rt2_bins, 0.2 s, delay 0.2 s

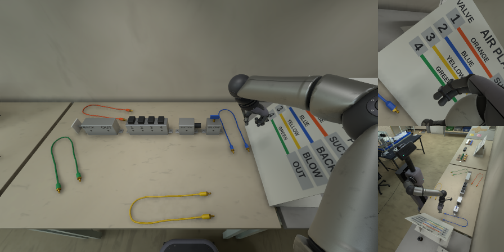R 528 -253 1056, -3 0 -100, 2 -100 0, 32, tips 13 17 104, 20 61 105, 6 61 106, -8 34 56. Base. Head 0 49. Camera 130 -1 1492, 66 0 -75, 0 -100 0

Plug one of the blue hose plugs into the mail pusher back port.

0 128 129 127 127 128 127 155 128 128 128 128 128 128 128 128 128 128 128 128 128 128 128 128 128
